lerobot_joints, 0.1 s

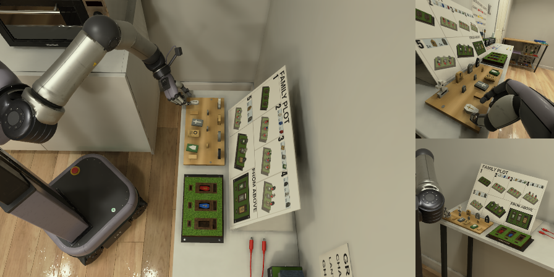R joints 115 0 9 89 112 68 29, 504 -270 39, 45 -49 -75, -74 -67 0, 13, tips 13 21 105, 13 57 105, 5 37 63, -8 34 55. Torso joints 762. Base. Camera 65 -764 1065, 32 30 -90, 68 -74 0
{"j1.pos": 115.3, "j2.pos": -0.1, "j3.pos": 8.6, "j4.pos": 88.6, "j5.pos": 111.9, "j6.pos": 68.5, "j7.pos": 29.1, "grip.pos": 16, "thumb_x.pos": 12.8, "thumb_y.pos": 21.1, "thumb_z.pos": 104.6, "index_x.pos": 12.8, "index_y.pos": 57.0, "index_z.pos": 105.3, "middle_x.pos": 5.4, "middle_y.pos": 36.5, "middle_z.pos": 62.6, "ring_x.pos": -8.4, "ring_y.pos": 33.7, "ring_z.pos": 55.1, "t1.pos": 761.7, "forward.pos": 0.0, "left.pos": 0.0, "turn_left.pos": 0.0}

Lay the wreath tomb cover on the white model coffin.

{"j1.pos": 114.9, "j2.pos": 0.1, "j3.pos": 8.3, "j4.pos": 88.3, "j5.pos": 111.7, "j6.pos": 68.3, "j7.pos": 29.3, "grip.pos": 16, "thumb_x.pos": 12.7, "thumb_y.pos": 20.9, "thumb_z.pos": 104.6, "index_x.pos": 12.4, "index_y.pos": 57.5, "index_z.pos": 105.6, "middle_x.pos": 5.4, "middle_y.pos": 36.9, "middle_z.pos": 62.7, "ring_x.pos": -8.4, "ring_y.pos": 33.7, "ring_z.pos": 55.0, "t1.pos": 761.7, "forward.pos": 0.0, "left.pos": 0.1, "turn_left.pos": 0.0}
